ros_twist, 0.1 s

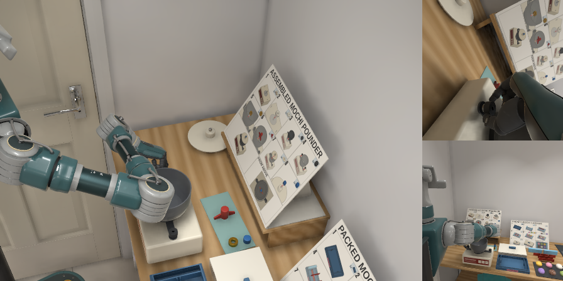R 450 -134 123, -6 -45 -89, 98 -19 3, 14, tips 14 26 124, 15 65 125, 6 45 62, -10 43 56, -22 42 50. Base. Camera -43 -1171 1449, 39 58 -71, 85 -53 3

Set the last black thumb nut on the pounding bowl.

twist: {linear: {x: 0.000, y: 0.000, z: 0.000}, angular: {x: 0.00, y: 0.00, z: 0.00}}
gripper: {position: 0.018}
thumb: {thumb_x: -0.001, thumb_y: -0.012, thumb_z: 0.000}
index: {index_x: 0.000, index_y: 0.010, index_z: 0.000}
middle: {middle_x: 0.000, middle_y: 0.000, middle_z: 0.000}
ring: {ring_x: 0.000, ring_y: 0.000, ring_z: 0.000}
little: {little_x: 0.000, little_y: 0.000, little_z: 0.000}
cmd_vel: {linear: {x: 0.000, y: 0.000}, angular: {z: 0.00}}
